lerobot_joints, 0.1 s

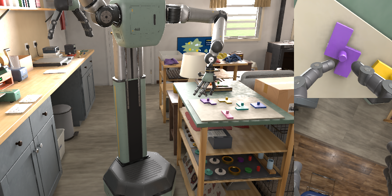R joints -6 139 1 98 -73 47 19, 430 -505 1295, 0 0 -100, 0 100 0, 126, tips 0 -75 145, 23 74 147, 0 74 147, -23 74 147. L joints 81 79 -124 124 -53 -24 39, 297 378 850, 1 0 -100, -2 100 0, 25, tips 0 22 145, 23 -102 129, 0 -20 146, -23 -103 129. Torso joints 838. Base. Camera 1422 -739 1365, -82 47 -33, 50 86 -2
{"right_j1.pos": -5.9, "right_j2.pos": 139.5, "right_j3.pos": 1.1, "right_j4.pos": 98.1, "right_j5.pos": -73.1, "right_j6.pos": 47.5, "right_j7.pos": 18.8, "right_grip.pos": 100, "right_thumb_x.pos": 0.0, "right_thumb_y.pos": -75.3, "right_thumb_z.pos": 145.1, "right_index_x.pos": 23.0, "right_index_y.pos": 73.6, "right_index_z.pos": 146.7, "right_middle_x.pos": 0.0, "right_middle_y.pos": 73.6, "right_middle_z.pos": 146.7, "right_ring_x.pos": -23.0, "right_ring_y.pos": 73.6, "right_ring_z.pos": 146.7, "left_j1.pos": 80.7, "left_j2.pos": 78.8, "left_j3.pos": -123.8, "left_j4.pos": 124.1, "left_j5.pos": -53.0, "left_j6.pos": -24.4, "left_j7.pos": 38.6, "left_grip.pos": 20, "left_thumb_x.pos": 0.0, "left_thumb_y.pos": 22.2, "left_thumb_z.pos": 144.7, "left_index_x.pos": 23.0, "left_index_y.pos": -102.3, "left_index_z.pos": 129.2, "left_middle_x.pos": 0.0, "left_middle_y.pos": -20.5, "left_middle_z.pos": 146.5, "left_ring_x.pos": -23.0, "left_ring_y.pos": -102.7, "left_ring_z.pos": 129.0, "t1.pos": 838.4, "forward.pos": 0.0, "left.pos": 0.0, "turn_left.pos": 0.0}

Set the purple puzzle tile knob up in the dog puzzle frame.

{"right_j1.pos": -5.9, "right_j2.pos": 139.5, "right_j3.pos": 1.1, "right_j4.pos": 98.1, "right_j5.pos": -73.1, "right_j6.pos": 47.5, "right_j7.pos": 18.8, "right_grip.pos": 100, "right_thumb_x.pos": 0.0, "right_thumb_y.pos": -75.3, "right_thumb_z.pos": 145.1, "right_index_x.pos": 23.0, "right_index_y.pos": 73.6, "right_index_z.pos": 146.8, "right_middle_x.pos": 0.0, "right_middle_y.pos": 73.6, "right_middle_z.pos": 146.8, "right_ring_x.pos": -23.0, "right_ring_y.pos": 73.6, "right_ring_z.pos": 146.8, "left_j1.pos": 78.9, "left_j2.pos": 77.3, "left_j3.pos": -124.2, "left_j4.pos": 122.3, "left_j5.pos": -50.5, "left_j6.pos": -24.8, "left_j7.pos": 37.8, "left_grip.pos": 20, "left_thumb_x.pos": 0.0, "left_thumb_y.pos": 22.2, "left_thumb_z.pos": 144.8, "left_index_x.pos": 23.0, "left_index_y.pos": -102.3, "left_index_z.pos": 129.3, "left_middle_x.pos": 0.0, "left_middle_y.pos": -20.4, "left_middle_z.pos": 146.5, "left_ring_x.pos": -23.0, "left_ring_y.pos": -102.6, "left_ring_z.pos": 129.1, "t1.pos": 838.4, "forward.pos": 0.2, "left.pos": 0.0, "turn_left.pos": 0.0}
